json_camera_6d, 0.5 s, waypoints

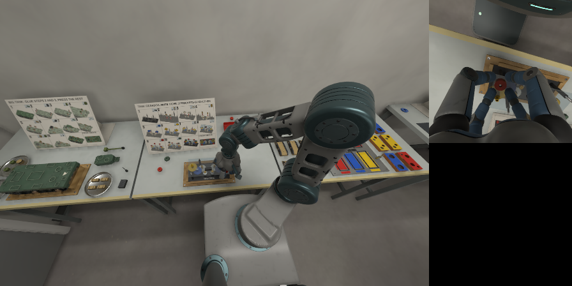R 58 133 712, 0 58 82, -91 -34 24, 33, tips 0 -26 157, 26 0 157, 0 26 157, -26 0 157. Base. Camera 754, 0 -58 -82
{"arm": {"position": [0.058, 0.133, 0.712], "rotation": [-0.416, 0.741, -0.526, -0.909, -0.342, 0.237], "gripper": 0.033, "thumb": [0.000, -0.026, 0.157], "index": [0.026, 0.000, 0.157], "middle": [0.000, 0.026, 0.157], "ring": [-0.026, 0.000, 0.157]}, "base": [0.000, 0.000, 0.000]}

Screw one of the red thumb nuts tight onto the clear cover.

{"arm": {"position": [0.058, 0.133, 0.712], "rotation": [0.703, 0.579, -0.412, -0.711, 0.573, -0.408], "gripper": 0.034, "thumb": [0.000, -0.027, 0.157], "index": [0.027, 0.000, 0.157], "middle": [0.000, 0.026, 0.157], "ring": [-0.026, 0.000, 0.158]}, "base": [0.000, 0.000, 0.000]}
